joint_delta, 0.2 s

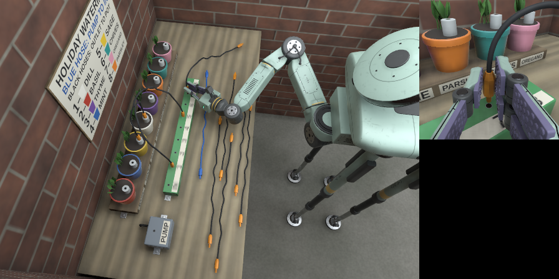R joints 68 111 -93 130 -157 89 106, 797 -144 90, 84 -53 -14, -53 -85 0, 14. Torso joints 489. Base. Camera 601 621 1131, 6 -45 -89, -99 -13 0

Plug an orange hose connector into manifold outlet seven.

R497495491501490503504486 B500500500
